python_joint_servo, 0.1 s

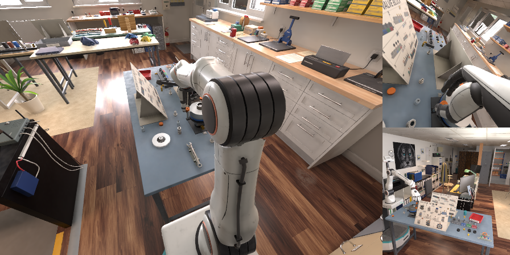R joints 7 10 103 -38 42 32, 677 -111 172, 1 -1 -100, 85 -53 1, 38, tips 30 37 177, 34 96 178, 9 96 178, -14 57 94, -31 56 84. Torso joints 460. Base. Head -22 45. Camera 17 126 689, 66 -27 -71, -37 -93 0
arm.servo_j([0.115, 0.169, 1.792, -0.657, 0.725, 0.558])
arm.gripper.move(0.038)
arm.move_thumb(0.030, 0.037, 0.177)
arm.move_index(0.034, 0.096, 0.178)
arm.move_middle(0.009, 0.096, 0.178)
arm.move_ring(-0.014, 0.057, 0.094)
arm.move_little(-0.031, 0.056, 0.084)
torso.move(0.460)
base.move(0.000, 0.000, 0.000)
head.move(-0.384, 0.782)

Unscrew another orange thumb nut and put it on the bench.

arm.servo_j([0.118, 0.138, 1.829, -0.654, 0.722, 0.555])
arm.gripper.move(0.041)
arm.move_thumb(0.021, 0.033, 0.177)
arm.move_index(0.033, 0.097, 0.178)
arm.move_ring(-0.014, 0.058, 0.093)
arm.move_little(-0.030, 0.056, 0.084)
